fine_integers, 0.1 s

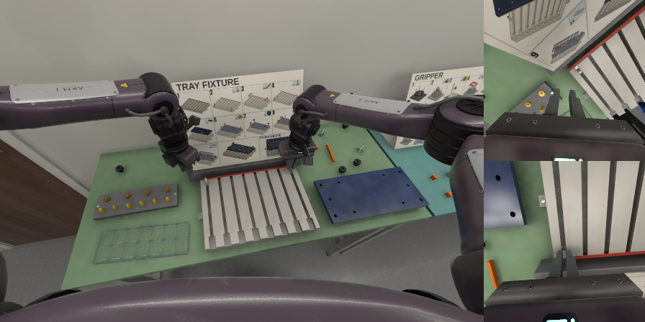R 546 -183 64, -2 -1 -100, -18 98 0, 6. L 480 177 137, 0 0 -100, -57 -82 0, 18. Base. Head 0 54. Camera 129 0 673, 58 0 -81, 0 -100 0
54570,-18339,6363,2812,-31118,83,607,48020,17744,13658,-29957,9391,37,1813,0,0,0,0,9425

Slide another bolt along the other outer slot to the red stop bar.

54689,-18250,6282,2818,-31193,71,1807,48057,17751,13647,-29952,9387,45,1813,7,-11,-3,-2,9425
